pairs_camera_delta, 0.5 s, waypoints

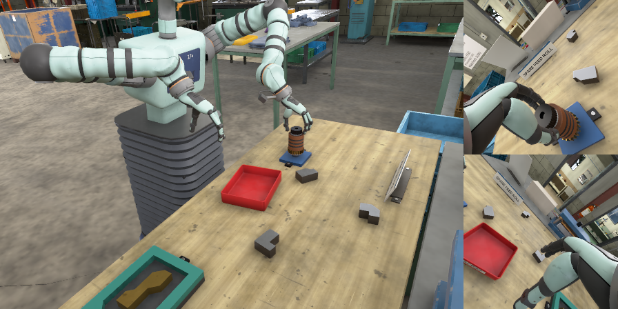R -67 -57 871, 6 87 49, 83 23 -52, 81, tips 13 -10 103, 18 89 104, 3 90 105. L 218 -85 1117, 6 87 49, -91 -16 38, 46, tips 13 -10 104, 18 -68 105, 3 -68 105. Base. Camera 594, -6 -87 -48

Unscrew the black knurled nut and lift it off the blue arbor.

R: position x=+0 y=+0 z=+0 | L: position x=+1 y=-1 z=+1 rotation rx=+3.2 ry=+48.5 rz=+27.6 grip=-1 thumb thumb_x=+0 thumb_y=+0 thumb_z=+0 index index_x=+0 index_y=+0 index_z=+0 middle middle_x=+0 middle_y=+0 middle_z=+0 | base forward=+0 left=+0 turn_left=+0.0
